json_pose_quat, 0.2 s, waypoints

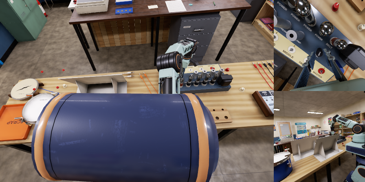R 618 -220 100, 1 -2 -100, -82 57 -1, 36. Base. Camera -98 107 945, 57 2 -82, -5 -100 -6
{"arm": {"position": [0.618, -0.220, 0.100], "rotation": [0.001, 0.465, -0.885, 0.008], "gripper": 0.036}, "base": [0.000, 0.000, 0.000]}

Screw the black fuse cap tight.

{"arm": {"position": [0.618, -0.219, 0.100], "rotation": [0.003, 0.666, -0.746, 0.008]}}
